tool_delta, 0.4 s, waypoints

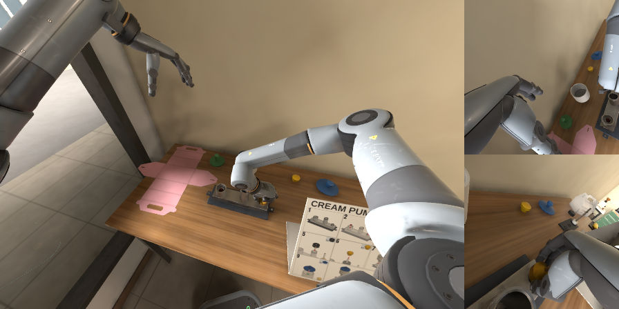R 135 612 363, 0 100 2, 99 0 13, 31, tips 16 23 123, 26 69 124, 6 72 124, -13 41 58. L -180 170 473, 1 100 0, -75 0 -67, 96, tips 17 13 122, 29 -106 123, 6 -107 125, -18 -107 121. Base. Camera 1504, 0 69 73, 100 0 0

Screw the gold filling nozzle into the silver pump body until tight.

R498505500499500596486t503528491i499488497m500485495r500502498 L501500499 B500500499
